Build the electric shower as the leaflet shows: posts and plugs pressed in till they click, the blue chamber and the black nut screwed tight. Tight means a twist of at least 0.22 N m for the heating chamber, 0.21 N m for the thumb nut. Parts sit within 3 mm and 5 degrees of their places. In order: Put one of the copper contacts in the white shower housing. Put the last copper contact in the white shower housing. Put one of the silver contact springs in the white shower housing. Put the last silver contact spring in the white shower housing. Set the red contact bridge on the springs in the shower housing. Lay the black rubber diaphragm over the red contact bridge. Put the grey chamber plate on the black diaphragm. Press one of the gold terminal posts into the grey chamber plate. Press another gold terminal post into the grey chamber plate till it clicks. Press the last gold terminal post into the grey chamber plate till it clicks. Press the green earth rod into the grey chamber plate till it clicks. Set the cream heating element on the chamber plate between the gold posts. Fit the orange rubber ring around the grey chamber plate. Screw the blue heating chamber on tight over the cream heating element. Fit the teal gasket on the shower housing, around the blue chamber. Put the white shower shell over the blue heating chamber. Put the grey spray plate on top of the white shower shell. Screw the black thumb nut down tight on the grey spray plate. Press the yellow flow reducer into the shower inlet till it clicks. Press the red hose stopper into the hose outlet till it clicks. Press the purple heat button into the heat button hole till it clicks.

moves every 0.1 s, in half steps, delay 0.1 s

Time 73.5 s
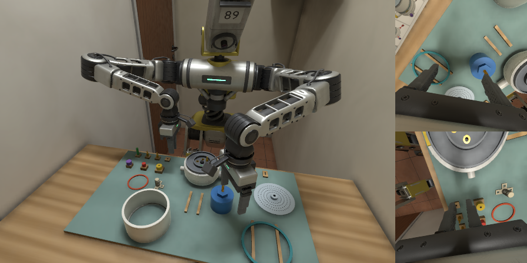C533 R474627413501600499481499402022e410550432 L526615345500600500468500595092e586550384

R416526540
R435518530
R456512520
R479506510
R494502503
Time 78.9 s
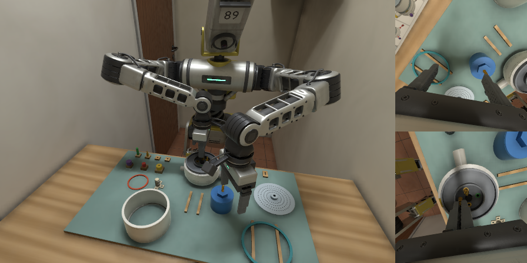C533 R505624401500600499481499402003e437546411 L526615345500600500468500595092e586551384

R500510500
R500504500500500500510
R500502500
hold
hold
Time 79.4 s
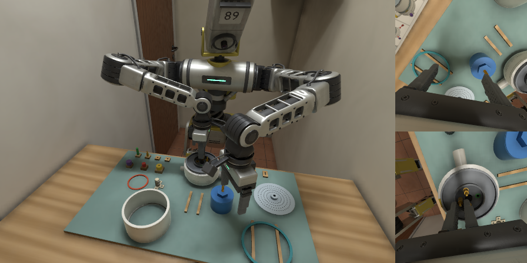C533 R505625401500600499481500402013e437546411 L526616345500600500468500595092e586551384

R500496500
R498484500
R494470501
R471472511
R441482522500500500503
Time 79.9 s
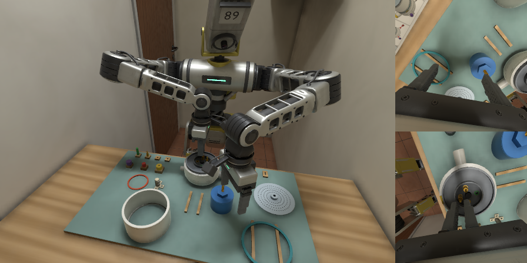C533 R503620402500600499481499402013e434544413 L526615345500600500468500595092e586551384

R419502528e429498547
R410518533502500500503e420506556
R408524533e417514564
R406524535500500500503
R406524535500500502500
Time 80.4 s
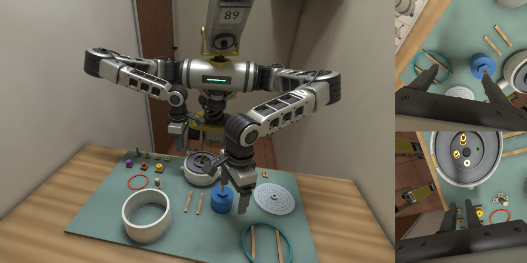C533 R479623411501600499481500402022e413547429 L526615345500600500468500595092e586550384

R406524535
R406524535
R408524535
R412522531
R421520528
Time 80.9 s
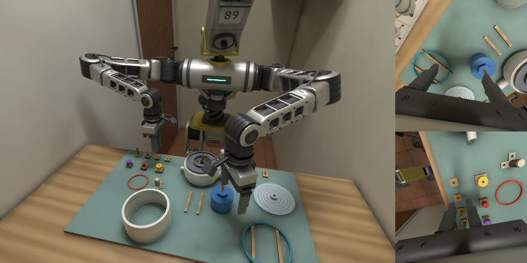C533 R457629419500600499481500402022e398555451 L526615345500600500468500595092e586550384

R438516522
R458510516
R479506508
hold
hold
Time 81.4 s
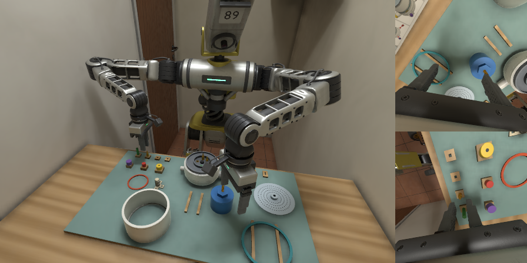C533 R445632423500600500481500402022e393562471 L526615345500600500468500595092e586550384

R500500498502500500500
hold
R500500500
R500502502500500500495
R502514502
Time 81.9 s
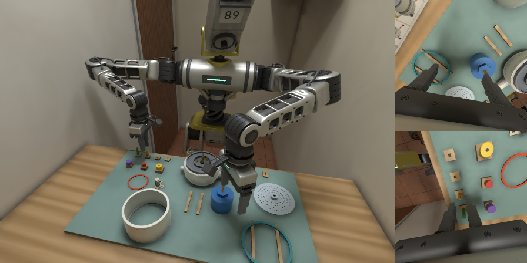C533 R445632423500600500481500402017e393562471 L526615345500600500468500595092e586550384

R504526502
R504530500
R502528500
R500516500
hold
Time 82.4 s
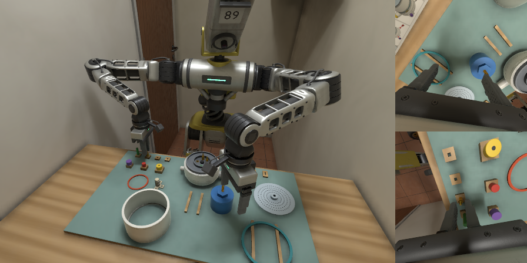C533 R446639424500600501481501402017e393563468 L526615345500600500468500595092e586550384

R500500500
R500500500498500500483
hold
hold
hold
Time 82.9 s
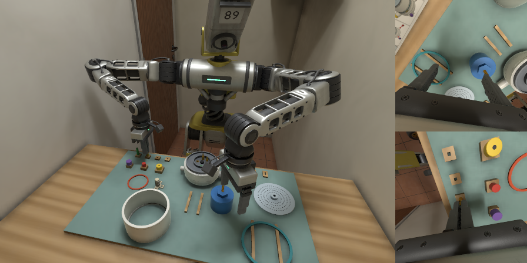C533 R446639424500600500481500402003e393563469 L526615345500600500468500595092e586550384

hold
hold
R500484500
R504466496
R527458487
R553460477
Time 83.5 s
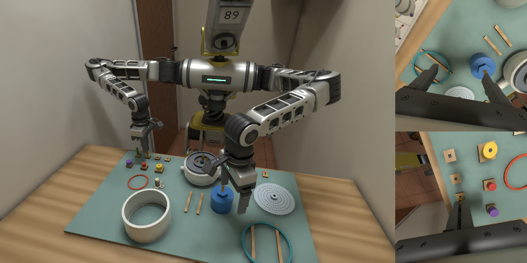C533 R448633422500600499481499402003e393562467 L526615345500600500468500595092e586550384

R574464465
R586470460
R593472457
R593470457
R593468457
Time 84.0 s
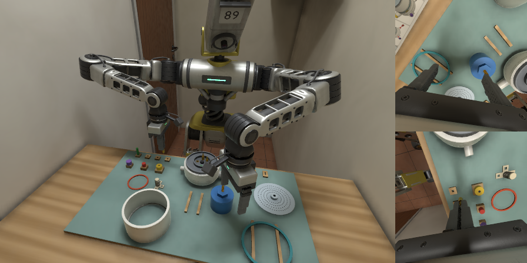C533 R468625413499600500481500402003e402554443 L526615345500600500468500595092e586550384

R593468457
R593468457
R591472459e579476434
R582484462e576480445
R572496467e567494454
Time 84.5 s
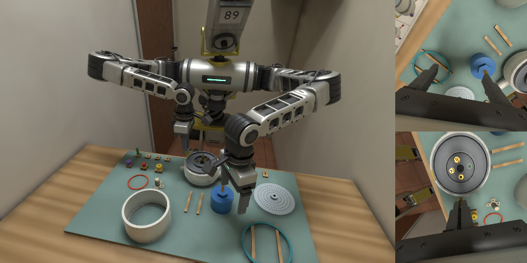C533 R494617401499600500481500402003e426546418 L526615345500600500468500595092e586550384

R544514478
R517528492
R500522498
R498508500
hold
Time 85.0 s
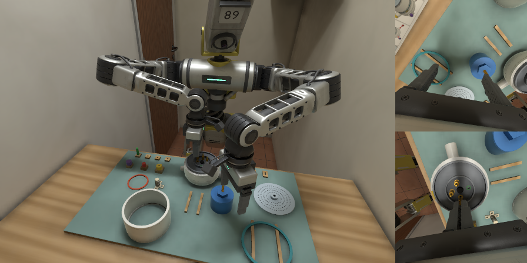C533 R500621398500600500481500402003e432548413 L526615345500600500468500595092e586550384

hold
R500506500
R500510500
R500514498
R500514498
R500514500
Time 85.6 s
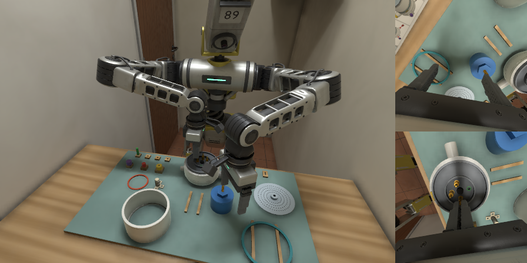C533 R500623398500600500481500402003e432549413 L526615345500600500468500595092e586550384

R500514500
R500518500
R500522500
hold
R500520500
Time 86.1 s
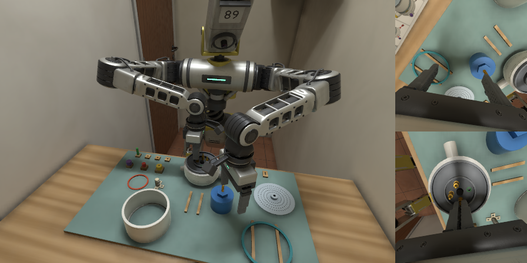C533 R500624398500600499481499402003e432550412 L526615345500600500468500595092e586550384

hold
hold
R500512500
R500504500500500500510
R500502500
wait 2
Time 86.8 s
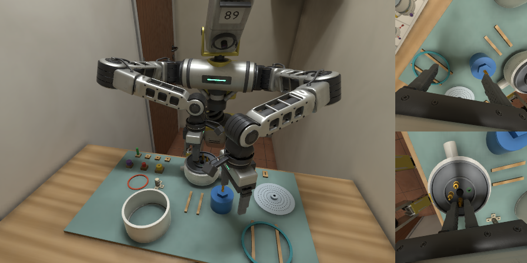C533 R500625398500600499481499402013e432550413 L526615345500600500468500595092e586550384

R500496500
R498482500
R492468503
R464470515
R433484527500500500506
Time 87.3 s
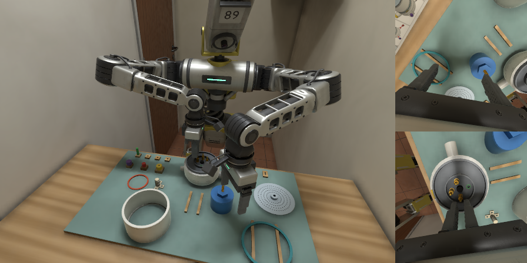C533 R497620399500600499481499402013e428548415 L526615345500600500468500595092e586550384

R410504537e421500562
R403516541502500500504
R401522542
R399522542502500502504
R399522542
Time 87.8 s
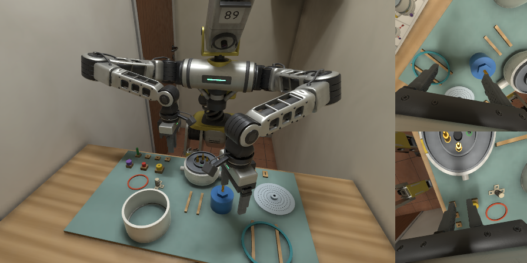C533 R474622409501600500481500402027e410550431 L526615345500600500468500595092e586550384

R399522540
R399522542
R399522542
R403522541
R412520535
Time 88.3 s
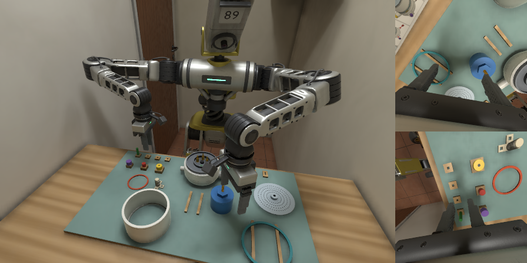C533 R448628420500600500481500402027e394560463 L526615345500600500468500595092e586550384

R431516527
R452510519
R475504510
hold
hold
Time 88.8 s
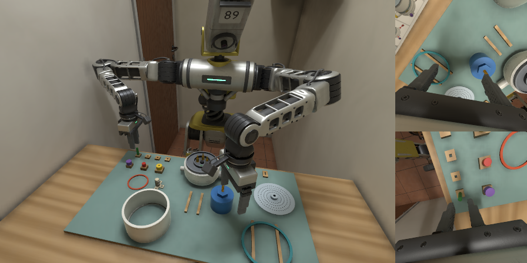C533 R434631425500600500481500402027e393567484 L526615345500600500468500595092e586550384

hold
R502516500500500500495
R504532500
R504536500
R502530500
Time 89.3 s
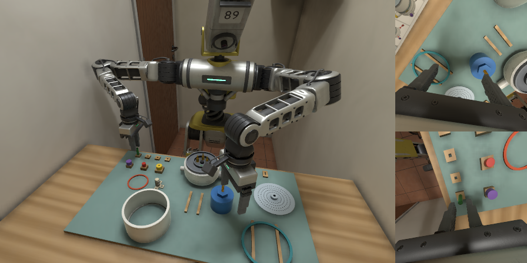C533 R435636425500600500481500402022e393567482 L526615345500600500468500595092e586550384

R500518500
R500506500
hold
R500500500500500500478
R500500500
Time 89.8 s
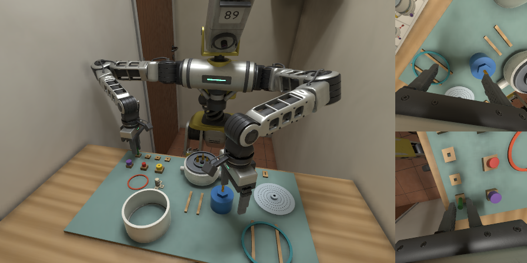C533 R435639425500600500481500402009e393567482 L526615345500600500468500595092e586550384

hold
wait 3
R500484500
R504464498
R519446492
R534436483
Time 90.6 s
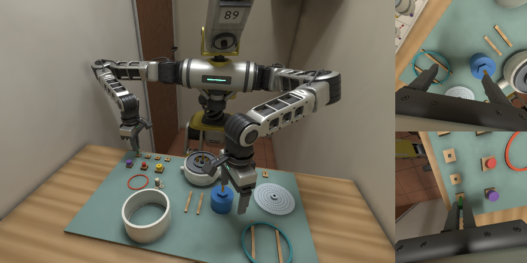C533 R436633425500600500481500402008e393567481 L526615345500600500468500595092e586550384

R553430473
R568432467e507450408
R576438461
R580446460
R587460458
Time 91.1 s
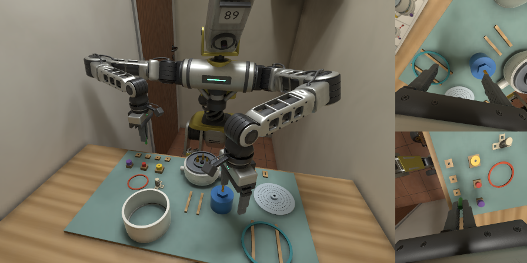C533 R450617418499600500481500402008e394557464 L526615345500600500468500595092e586550384

R591474455e551452391
R595486453e561458394
R595494451e568468400
R595502453e576478407
R595506453e579486415
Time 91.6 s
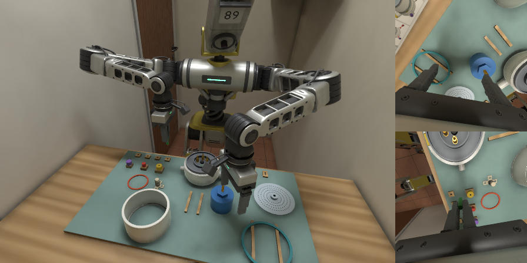C533 R474611406499600501481500402008e409545435 L526615345500600500468500595092e586550384

R595510453e584494422
R593514453
R581524458
R566532466
R538538480
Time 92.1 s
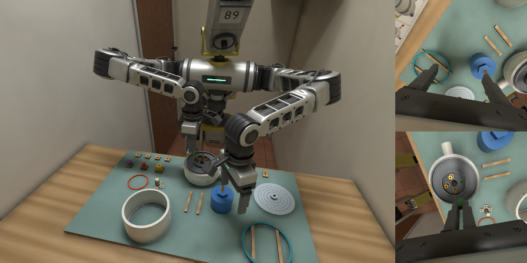C533 R499614394499600501481501402008e431544415 L526615345500600500468500595092e586550384

R513536491
R500522496
hold
hold
hold
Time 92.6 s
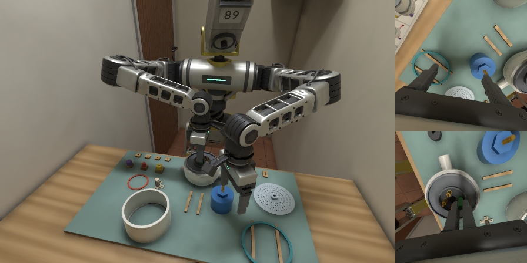C533 R504621392500600500481500402008e437548411 L526615345500600500468500595092e586550384

R498506500
R500512500
R500514500
R500514500
R500514500
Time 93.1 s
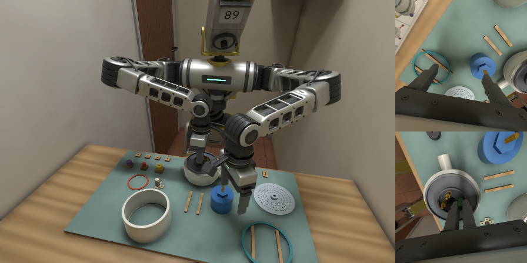C533 R504623392500600500481500402008e437549410 L526615345500600500468500595092e586550384

R500514500
R500516500
R500520500
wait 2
R500512500
R500504500500500500510
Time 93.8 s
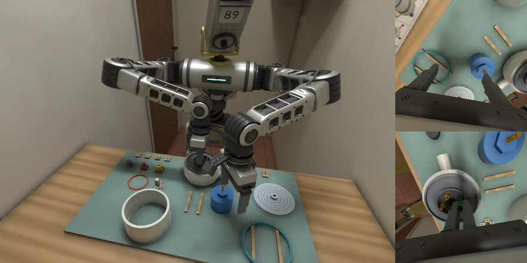C533 R504624392500600500481500402008e437550410 L526615345500600500468500595092e586550384

R500502500
hold
hold
R500498500
R500486500
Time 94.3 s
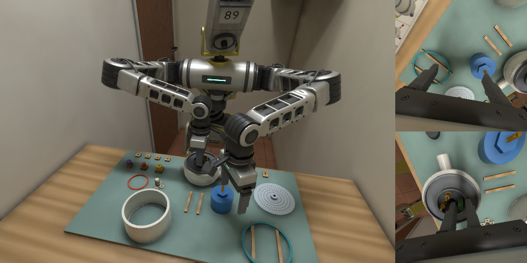C533 R504624392500600500481500402018e437550410 L526615345500600500468500595092e586550384

R496470500
R484462496500506500500
R467464491500512500500e474476521
R441484484500522500500
R422506480500530500500
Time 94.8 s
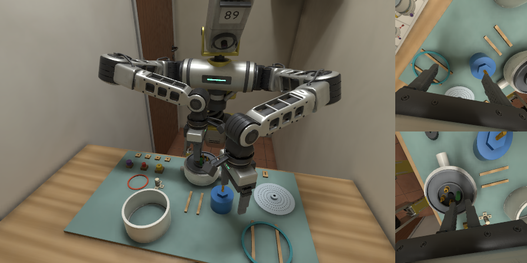C533 R500617391500600500477500403018e433546413 L526615345500600500468500595092e586551384

R414522477500534500500
R416530479500534500500
R420536480500534500500
R424540480500532500500
R432544481500530500500
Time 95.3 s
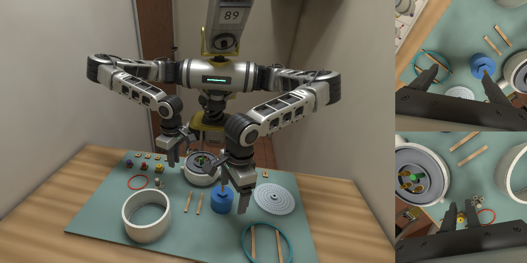C533 R479623385500600500450500414018e419550422 L526615345500600500468500595092e586551384

R441544486500528500515
R457536490500522502500e487512511
R473526493500514502500e493506505
R486514495e498502502
R494506499500502500500
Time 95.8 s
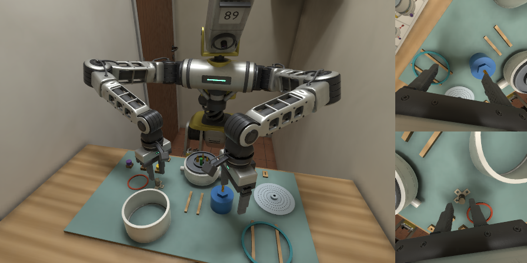C533 R465632382500600500432500427033e413554426 L526615345500600500468500595092e586551384

hold
R502498500
hold
hold
R502514500500500500494
R504526500
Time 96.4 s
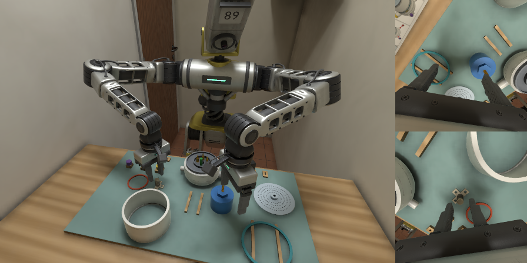C533 R465633382500600500431500428033e413555426 L526615345500600500468500595092e586551384

R504532500
R502528500
R502518502
hold
hold
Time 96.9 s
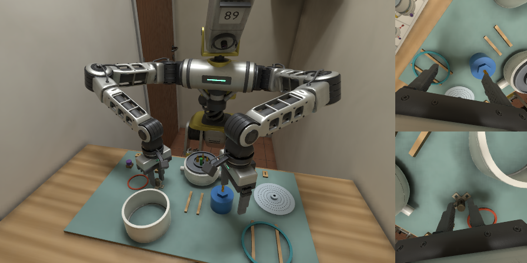C533 R465640382500600500431500428027e414558425 L526615345500600500468500595092e586551384

R500500500500500500473
hold
hold
hold
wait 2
R500482500
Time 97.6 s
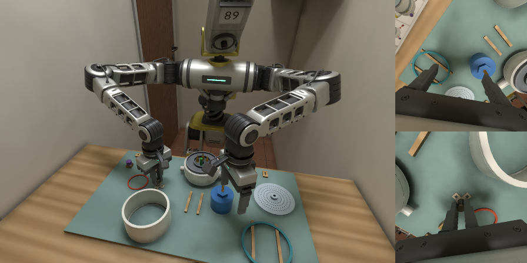C533 R465640382500600500431500428013e414558425 L526615345500600500468500595092e586551384

R502464500500496500500
R510452503500486500500
R518450506500476500500
R521456508500470500500
R525466511500466500500
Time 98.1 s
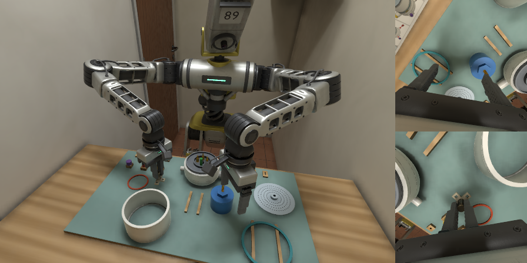C533 R467631383500600500438500421013e414554426 L526615345500600500468500595092e586551384

R527472511500462500500
R527470509500462500500
R527472509502464500500
R529474511502464500500e513484491
R531476511500462500500e515480491
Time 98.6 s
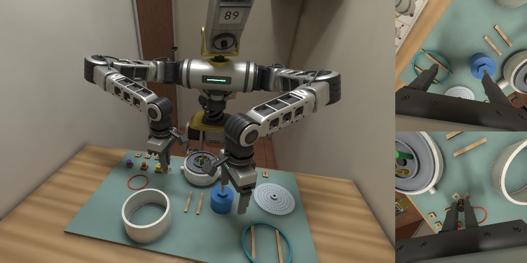C533 R475622385500600500471500404013e417550424 L526615345500600500468500595092e586551384

R531478511500462500500
R533482513500462500500
R533482513500464500500
R533482513500464500500
R535484512500462500500
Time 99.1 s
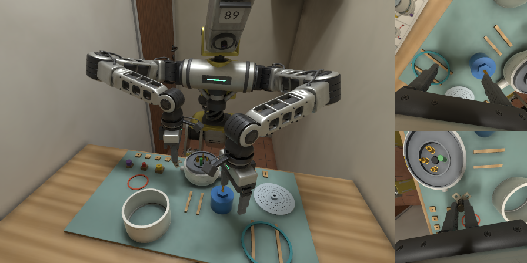C533 R483617389500600500502500400013e420547422 L526615345500600500468500595092e586551384

R537486512500462500500
R537488514500464500500
R537488516500464500500
R535486516500462500500
R537486514500462500500
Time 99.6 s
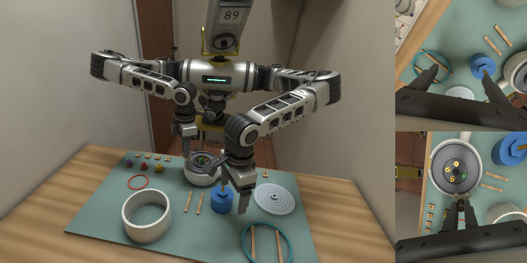C533 R493613393499600500539500408013e427545417 L526615345500600500468500595092e586550384

R537486512500464500500
R537488512500464500500e527490487
R535490514500464500500
R531498513500466500500
R527510511502472500500
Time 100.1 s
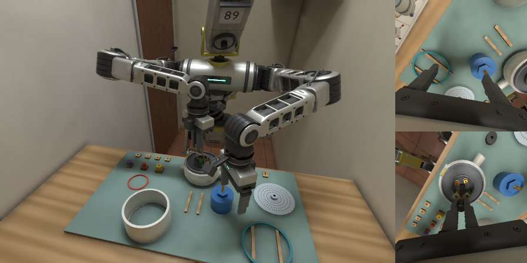C533 R502610396499600499565500424013e433544414 L526615345500600500468500595092e586551384

R518524506502482500500
R510530503500490498500
R502522502
hold
hold
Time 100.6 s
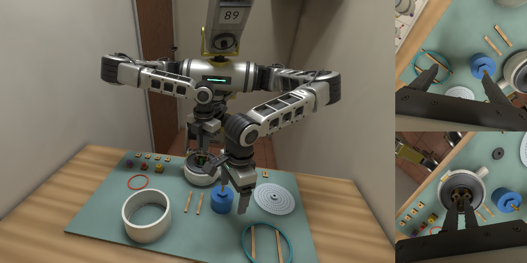C533 R506614397500600500576500435013e436547411 L526615345500600500468500595092e586551384

hold
R500506498
R500512498500500502500
R500516500
R500516500
R500516500
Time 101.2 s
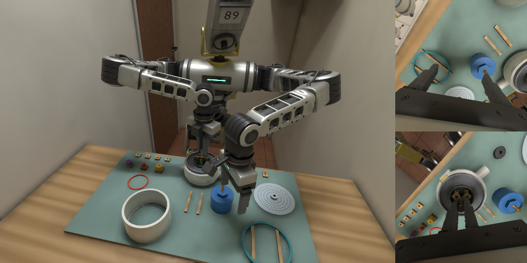C533 R506617397499600500576500435013e437548411 L526615345500600500468500595092e586551384

R500512500
R500508500
hold
R500502500
hold
R500502500500500500510
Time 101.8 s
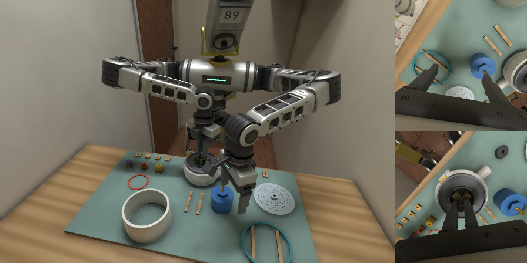C533 R506619397499600500576500435013e437549410 L526615345500600500468500595092e586551384

hold
hold
hold
R500498500
R500484500
R494468497500502500500
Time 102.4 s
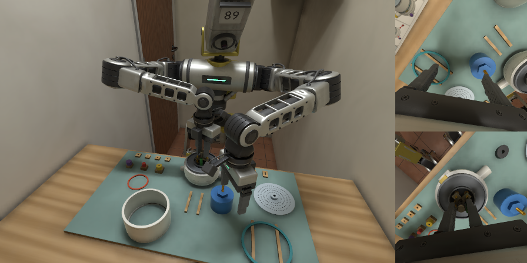C533 R506618397499600500576500435023e437549410 L526615345500600500468500595092e586551384

R473464491500504500500
R445472482500506500500
R420490474500510500500e438498538
R405508468500512500500e433506544
R399518468500512500500
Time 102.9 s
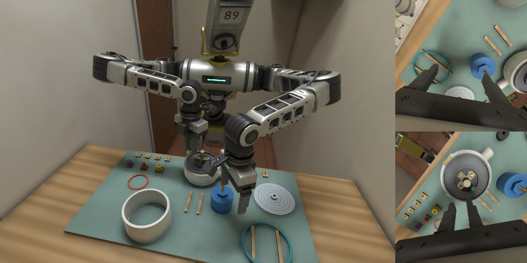C533 R490613392500600500571500430023e424547419 L526615345500600500468500595092e586551384

R401522468500512500500
R403530468500512500500
R406540471500512502500
R412552471500512502500
R420562474500512500500
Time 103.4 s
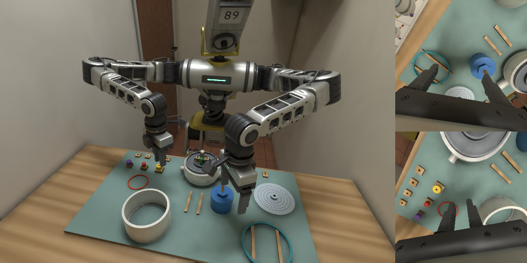C533 R467621384500600500564500423023e412553428 L526615345500600500468500595092e586550384

R428568477500512500500
R440566480500512502500e487524513
R457554486500508502500e496516504
R471536491500506500500
R484518496
